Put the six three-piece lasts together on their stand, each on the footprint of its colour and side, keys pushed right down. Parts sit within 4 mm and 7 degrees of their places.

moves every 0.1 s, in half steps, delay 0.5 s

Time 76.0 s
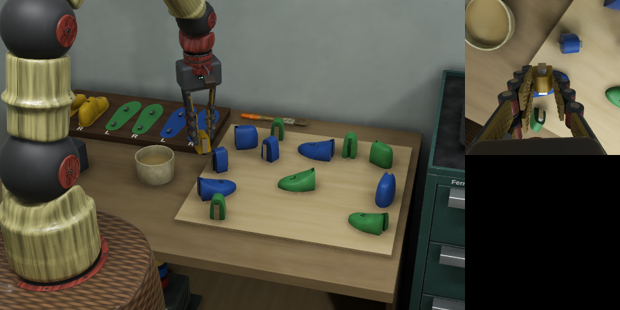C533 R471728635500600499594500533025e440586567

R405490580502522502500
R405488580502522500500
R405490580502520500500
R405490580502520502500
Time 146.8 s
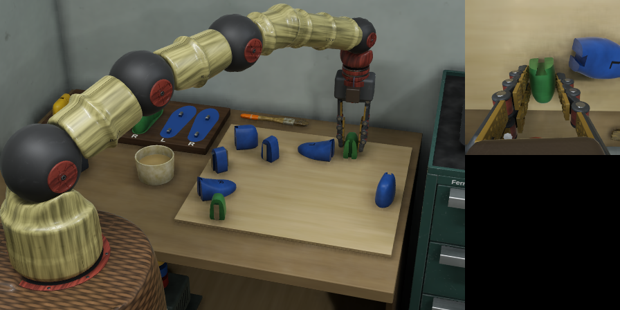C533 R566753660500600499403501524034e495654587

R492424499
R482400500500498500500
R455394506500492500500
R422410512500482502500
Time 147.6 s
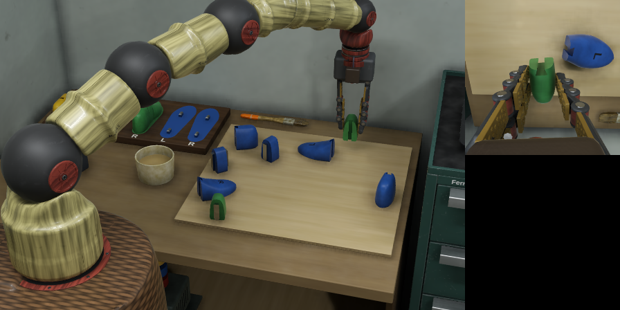C533 R563735660501600500402501522034e491639586

R394490520500434502500
R396494523500432502500
R396494523500432502500
R396496523500434502500
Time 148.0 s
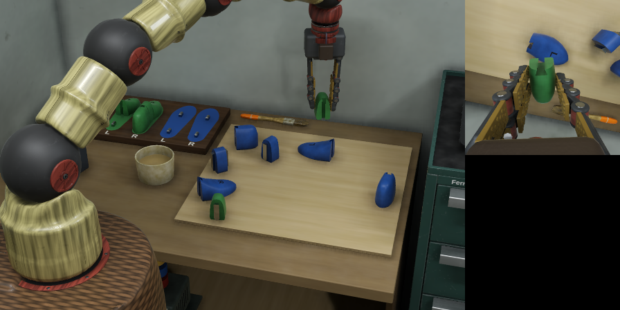C533 R542726665501600500401501489034e479622587

R394496520500434500500
R394496520500432500500
R394496520500432500500
R396496521500434502500
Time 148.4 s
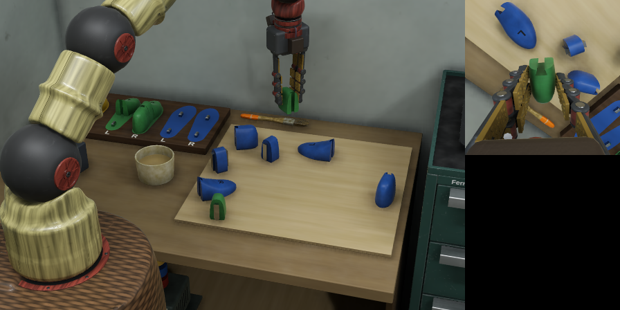C533 R521725670500600500417500444034e468614588

R396496523500434502500
R396496521500434502500
R396498521500432500500
R398496521500432500500
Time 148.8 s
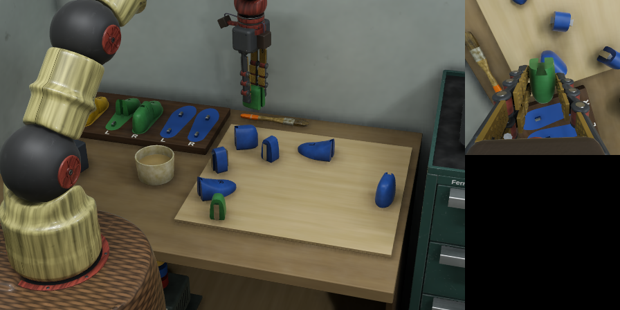C533 R500726675501600500453500412034e457609590

R398496521500434502500
R398498521500434502500
R398496521500434502500
R398498521502432502500
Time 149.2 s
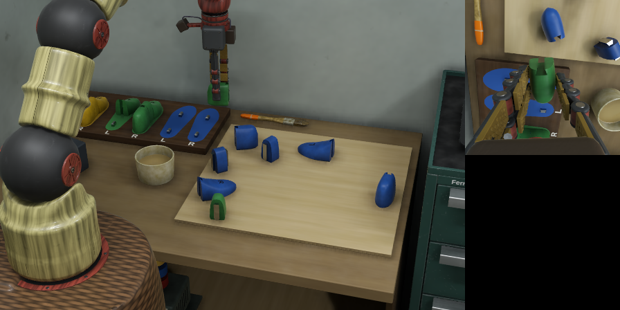C533 R479726680500600500499500400034e447606592

R398498521502432502500
R400502521500434500500
R400508521500434500500
R398516521500436502500
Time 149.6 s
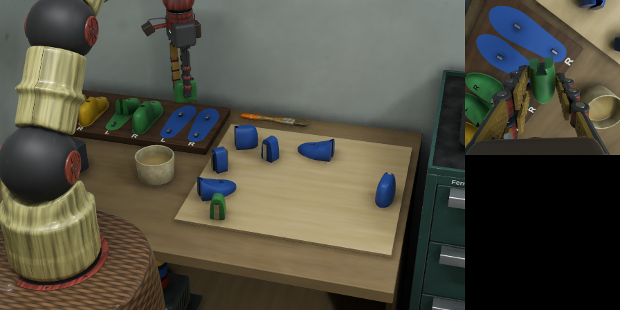C533 R458726685500600499545499411034e437606594

R398528521502444502500
R400540521502454502500
R422556514502472500500
R448562509
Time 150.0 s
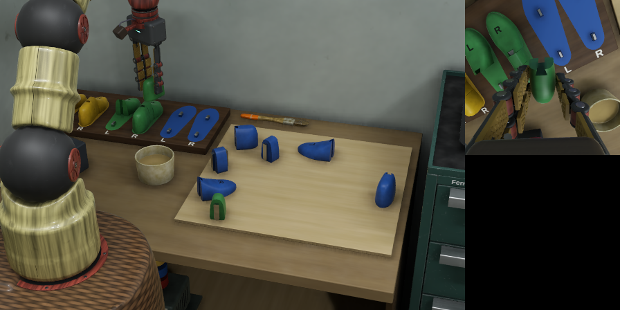C533 R437727690501600499581499442034e426607597

R478552501
R494534497
R502512498
R503502496500500502500
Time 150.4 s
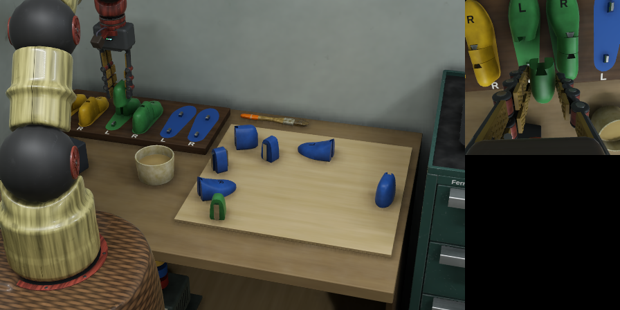C533 R417736694500600499596499471034e417614602

hold
hold
hold
hold
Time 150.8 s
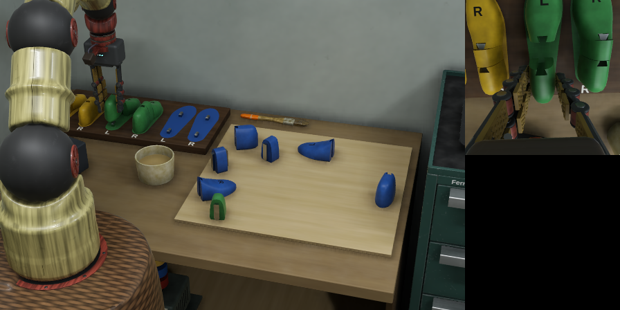C533 R414744695500600500596500472034e415619605

R502502498500504500500
R502508498500506500500
R501514496
R501514496
R501514496
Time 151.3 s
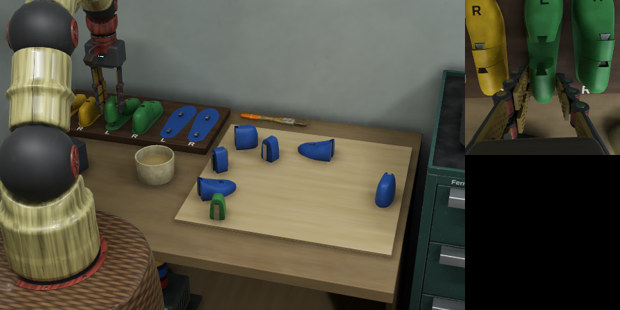C533 R414745695499600500596501472034e415619605

R502514498
Re500512514
hold
hold
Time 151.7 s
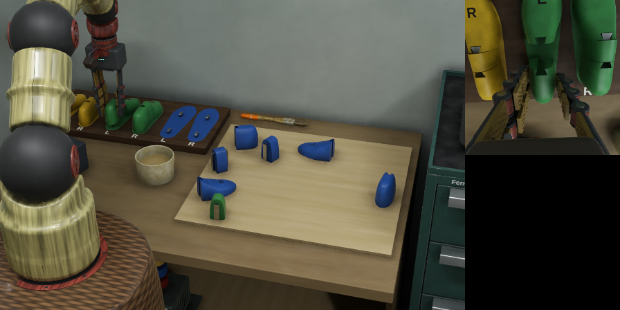C533 R414748695499600500595500469034e415621606

hold
hold
hold
R500498498
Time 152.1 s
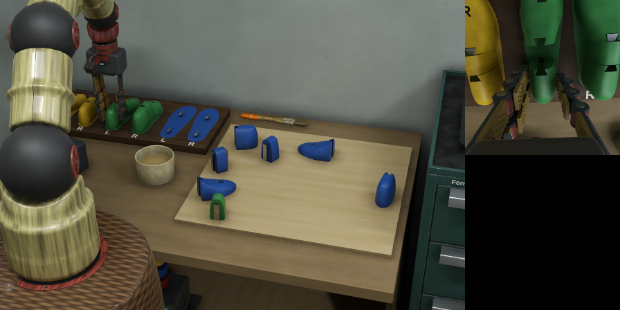C533 R414750695499600500595500469034e416622607

hold
hold
R500498498502500500511
hold
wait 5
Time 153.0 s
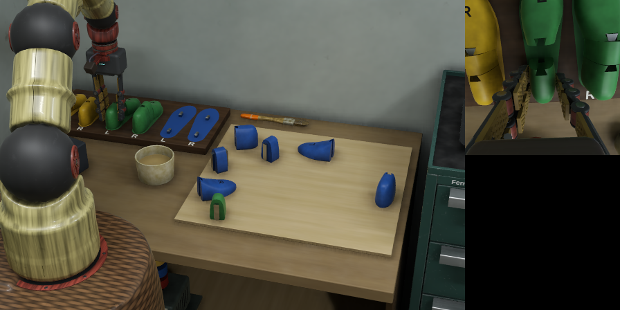C533 R414750695500600500595500469034e415622607

hold
R503488496
R501472496
R503452494
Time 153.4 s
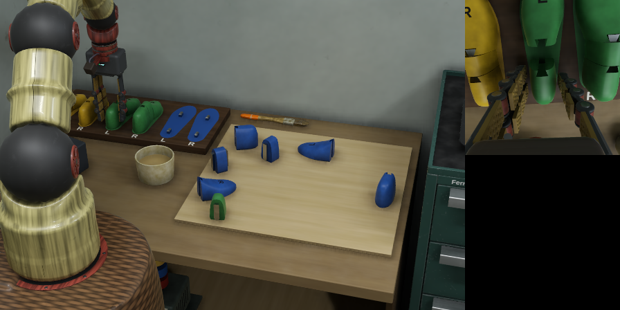C533 R414750695500600500595500469045e415622607

R508434487
R524432467
R544440439
R562458413498498500500
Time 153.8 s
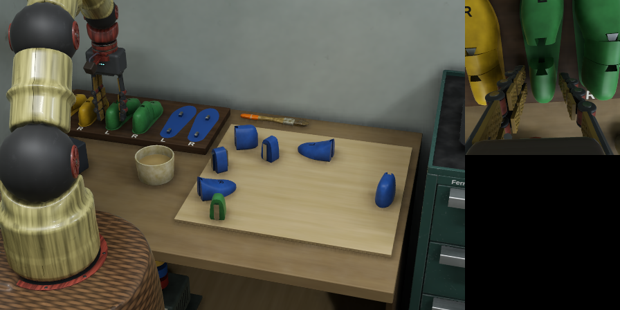C533 R414748695500600500595501469045e415620606

R569470402498494500500
R572480398498494500500
R572488398498494500500
R574492399498494500500
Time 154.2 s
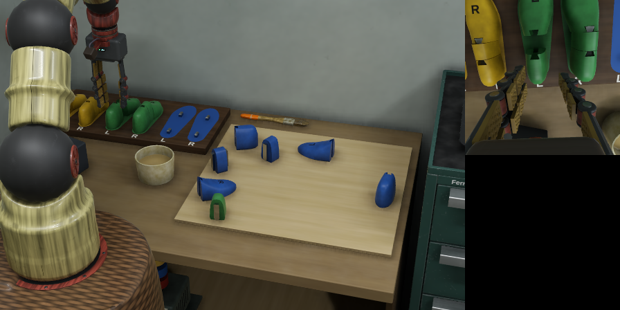C533 R418736689500600501595501469045e418609599

R574494397498494500500
R574494397498494500500
R574494397498494500500
R574496399498494498500
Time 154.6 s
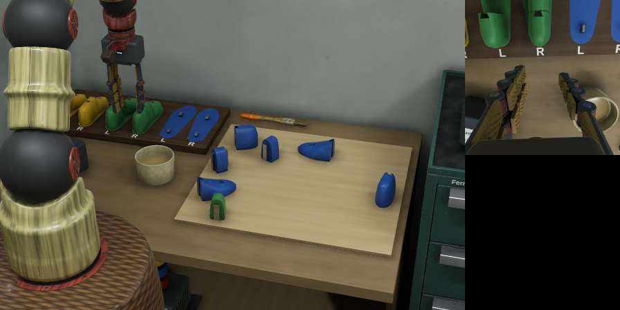C533 R432732669499600501596501473045e425596586

R574494399498494498500
R572496396498494500500
R574494399498494500500
R574498399498494500500e532480458
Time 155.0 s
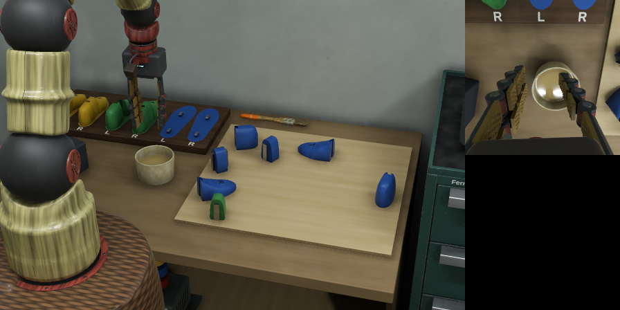C533 R447731648499600500597501477045e432588574

R574500399498494498500
R574506399498494498500
R572512400498494498500
R564520410
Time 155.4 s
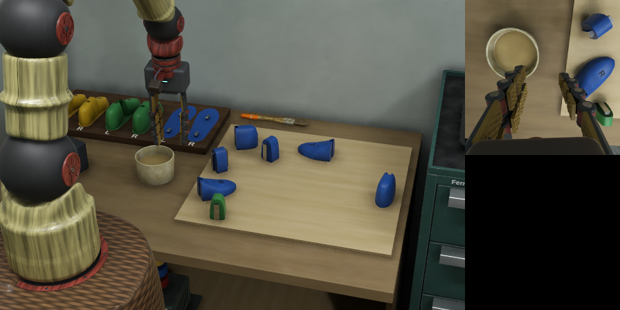C533 R462731627499600500598501482045e438582562

R552528428
R535534450
R519530476
R507518493
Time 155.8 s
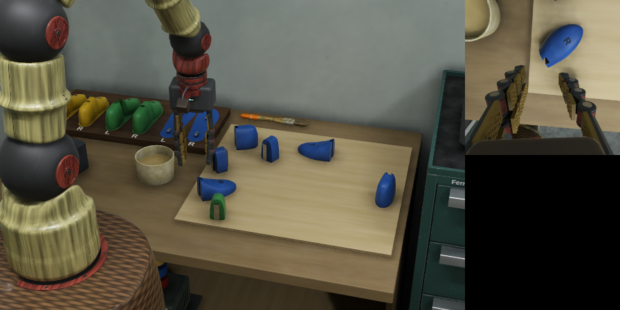C533 R476732607499600500599501486045e444579553

R500506498
hold
hold
hold
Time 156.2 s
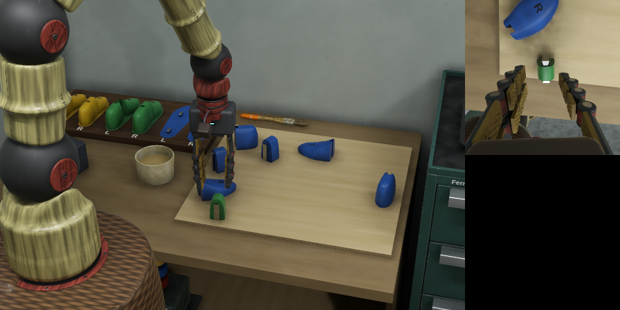C533 R484739596499600500599501486045e450581551

hold
hold
R498498500
hold
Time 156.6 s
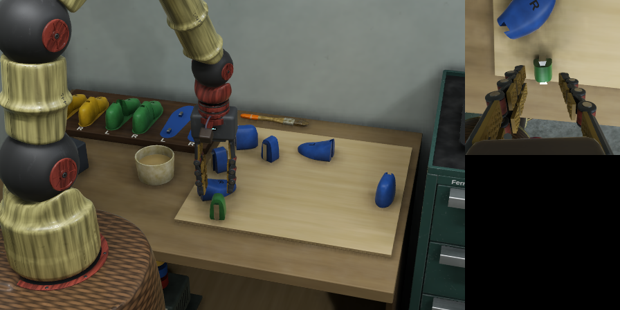C533 R484740595499600500599501486045e450582551

R498498500
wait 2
R498508498
R498518498
R500532498
R502538500502498500500
R500532500
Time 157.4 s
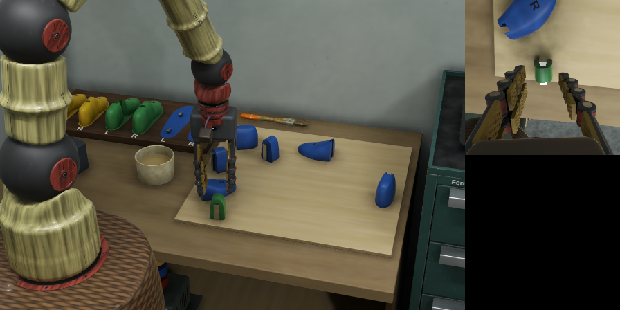C533 R484740596499600499599500486045e450582552

R498520498
R498506498
hold
hold
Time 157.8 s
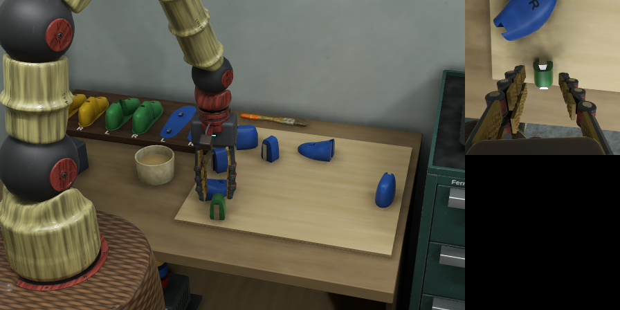C533 R484746596499600500599501487045e453586555

R500496500500500500460
R500496500500500500460
R498498498500500500460
R498498498
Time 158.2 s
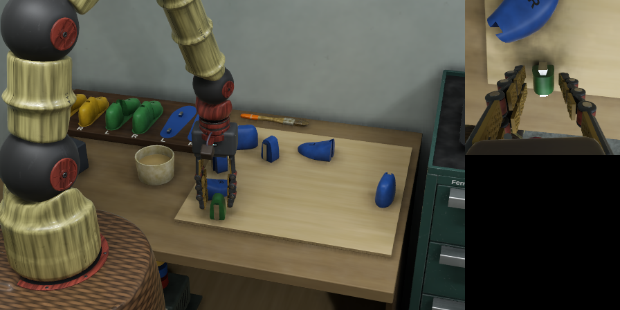C533 R484749596499600500599501487045e454587557

R498498498500500500460
R500496500500500500461
hold
hold
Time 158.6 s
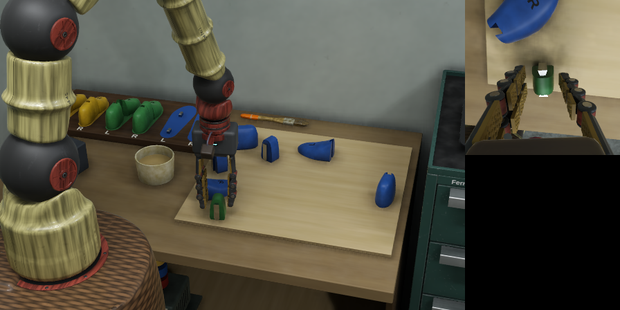C533 R484749596499600500599501487044e454587557

hold
hold
R498494498
R498480498
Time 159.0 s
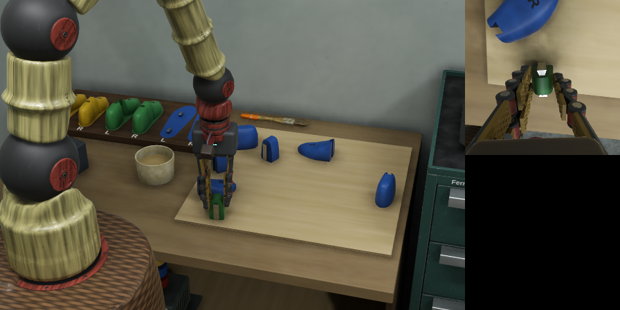C533 R484749596499600500599501487028e455587557

R496460499
R488434515
R476416533
R459418563500502500500
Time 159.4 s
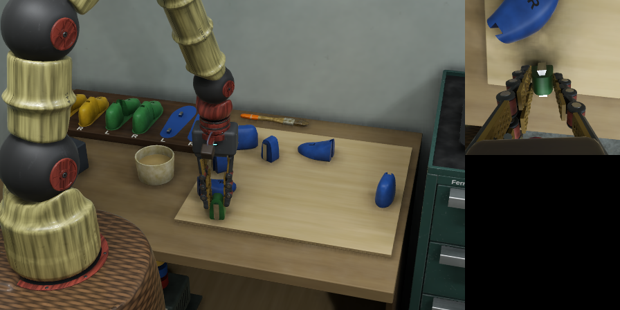C533 R484749596499600500599501487028e454587557

R445434584500504500500
R436452601500504500500
R432464606500504502500
R432476606502506502500
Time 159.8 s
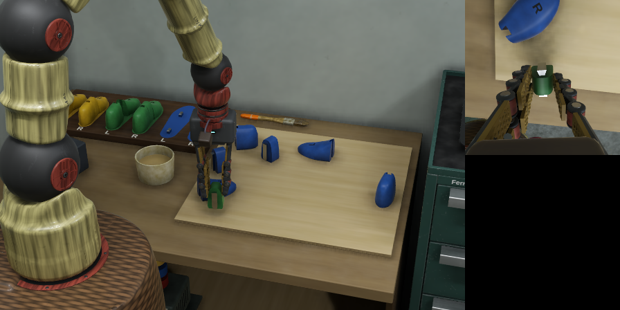C533 R482738599499600500599501487028e448581552

R432482606502506502500
R432486606502506502500
R429486608
R429488608502504500500
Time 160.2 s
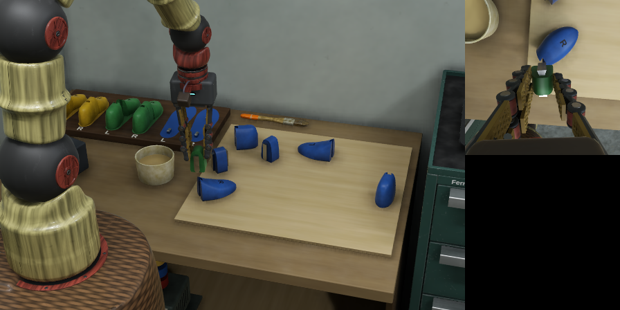C533 R470727618500600499599500484028e440579556

R431488608502506500500
R431488608504506503500
R434488606504504503500
R434488606502504502500
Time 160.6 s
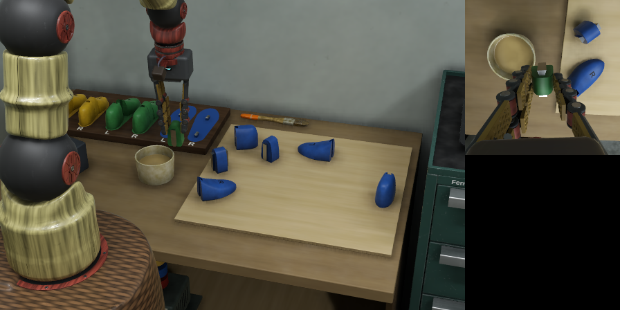C533 R457725641500600499598500481028e435583568

R434490606502506500500
R434492606502506500500
R434494604502504500500
R434500604502504502500
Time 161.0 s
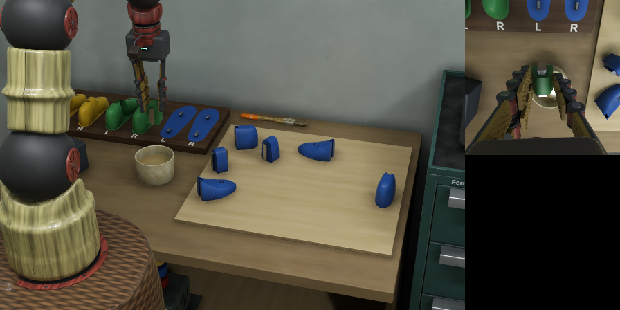C533 R443723663500600499597500477028e429590580

R436510601504504501500
R447524584
R462534560
R480534532
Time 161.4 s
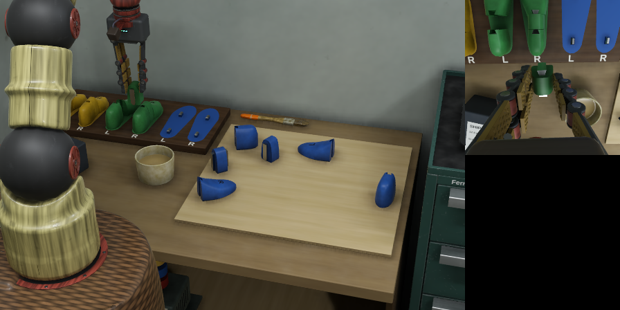C533 R429721686500600499597499474028e423601593

R494524511502500502500
R502512498
hold
hold
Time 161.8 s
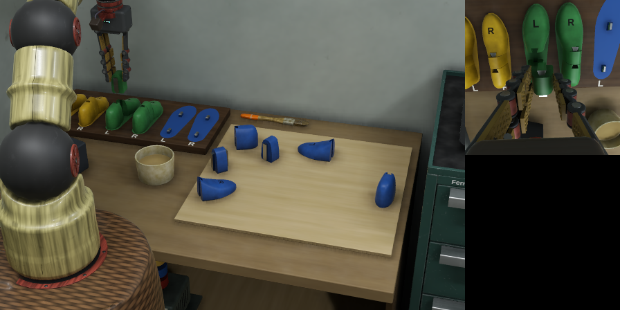C533 R417727704500600499596499472028e417616605

hold
hold
hold
R503494496
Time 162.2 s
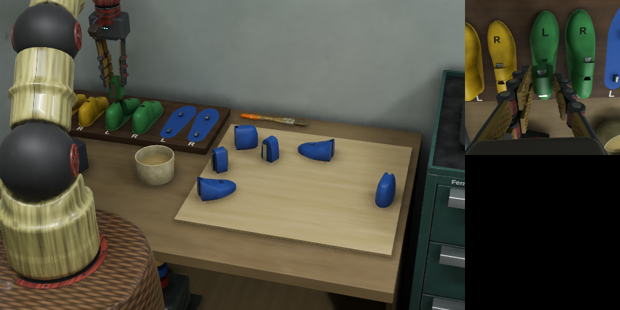C533 R417730705499600500596500472028e417620607

R503494494
hold
R503496496
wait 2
R501498496
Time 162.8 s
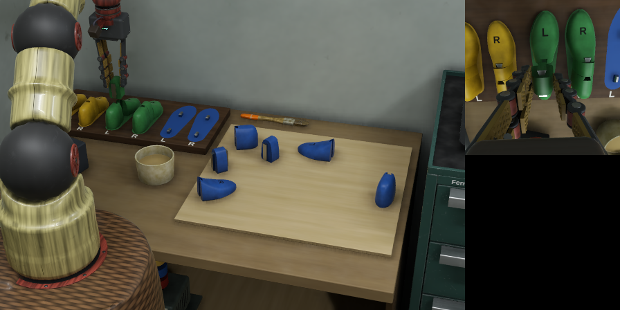C533 R417730705500600500596500472028e417620607

R502502498500502500500
R502506498
R502508498502502500500
R501508496
R501504494
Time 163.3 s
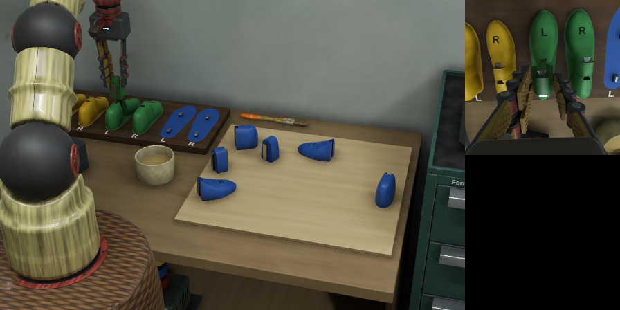C533 R417730705500600500596500472028e417620607

R501498492
R499498492
R501502494
R501508496
